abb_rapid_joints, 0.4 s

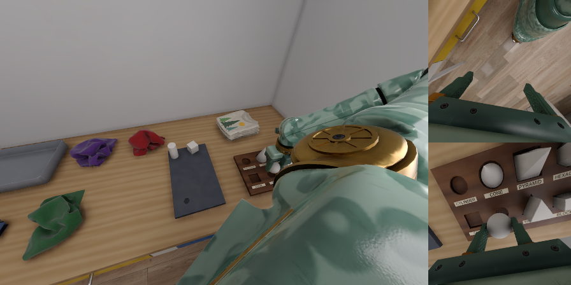R joints 63 116 -105 128 85 -52 67, 164 -498 78, 0 1 -100, -59 -81 -1, 49. L joints 87 94 -89 137 115 -101 -17, 296 379 194, -1 0 -100, -100 3 1, 110. Torso joints 341. Base. Head -49 46. Camera 118 -61 598, 46 -52 -72, -75 -66 0
T_ROB_R: MoveAbsJ [62.9,115.9,-105.0,127.7,85.4,-52.5,66.8], vmax, fine, tool0;
T_ROB_R: g_MoveTo 48.7;
T_ROB_L: MoveAbsJ [87.0,93.9,-89.4,137.1,115.0,-100.6,-17.0], vmax, fine, tool0;
T_ROB_L: g_MoveTo 110.0;
Set_torso [340.6];
Set_base [0.0,0.0,0.0];
Set_head [-48.7,45.8];

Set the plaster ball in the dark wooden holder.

T_ROB_R: MoveAbsJ [62.7,115.8,-106.1,126.9,84.5,-51.1,66.1], vmax, fine, tool0;
T_ROB_R: g_MoveTo 40.2;
Set_base [0.0,0.1,0.0];
